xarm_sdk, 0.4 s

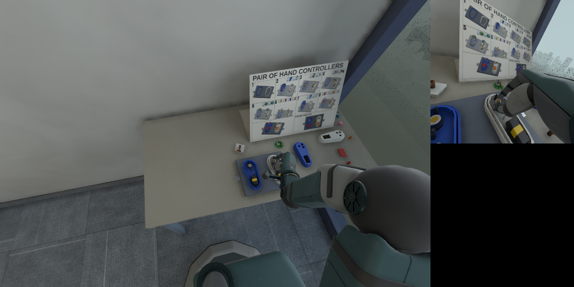R 273 505 38, -11 47 -88, 75 62 23, 2, tips 16 34 125, 16 59 126, 7 44 68. Base. Head 77 60. Camera -45 238 764, 11 48 -87, 98 -22 0
arm.set_servo_cartesian([273.3, 504.5, 38.1, 165.1, -24.7, 135.8])
arm.set_gripper_position(20)
arm.move_thumb(15.6, 34.5, 124.7)
arm.move_index(16.1, 59.3, 126.1)
arm.move_middle(6.5, 44.1, 67.9)
base.move(0.0, 0.0, 0.0)
head.move(77.3, 60.2)

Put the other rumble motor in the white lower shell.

arm.set_servo_cartesian([276.1, 502.8, 37.1, 171.8, -36.7, 122.2])
arm.set_gripper_position(0)
arm.move_thumb(15.7, 38.6, 123.3)
arm.move_index(16.7, 54.0, 124.3)
arm.move_middle(6.4, 44.0, 67.4)
base.move(-0.2, 0.0, 0.0)
